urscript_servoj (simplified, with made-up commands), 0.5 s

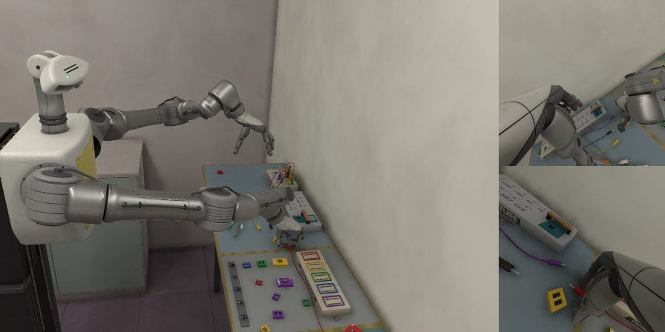R joints 79 7 -84 38 -125 51 -117, 764 100 5, 0 0 -100, 100 0 0, 9, tips 17 33 122, 18 69 123, 7 47 78, -11 43 70. L joints 63 60 -39 124 59 -97 66, 636 225 334, 0 0 -100, -100 0 0, 104, tips 9 10 133, 25 -112 135, 7 -113 135, -11 -113 131. Torso joints 748. Base. Camera 357 -1076 901, 18 89 -42, 98 -18 5
right: servoj([1.3854, 0.1151, -1.4726, 0.6672, -2.1795, 0.8981, -2.0362])
right: rq_move(232)
right: set_thumb([0.017, 0.033, 0.122])
right: set_index([0.018, 0.069, 0.123])
right: set_middle([0.007, 0.047, 0.078])
right: set_ring([-0.011, 0.043, 0.070])
left: servoj([1.0930, 1.0425, -0.6875, 2.1625, 1.0284, -1.6957, 1.1518])
left: rq_move(0)
left: set_thumb([0.009, 0.010, 0.133])
left: set_index([0.025, -0.112, 0.135])
left: set_middle([0.007, -0.113, 0.135])
left: set_ring([-0.011, -0.113, 0.131])
set_torso([0.748])
set_base([0.000, 0.000, 0.0000])

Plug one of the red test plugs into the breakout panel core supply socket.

right: servoj([1.3417, 0.2983, -1.4097, 0.8932, -2.1433, 0.7691, -1.9432])
right: rq_move(233)
right: set_thumb([0.017, 0.032, 0.122])
right: set_index([0.017, 0.069, 0.123])
right: set_middle([0.007, 0.047, 0.080])
right: set_ring([-0.011, 0.043, 0.071])
left: servoj([1.0939, 1.0417, -0.6881, 2.1620, 1.0282, -1.6964, 1.1521])
set_base([0.000, 0.000, -0.0005])
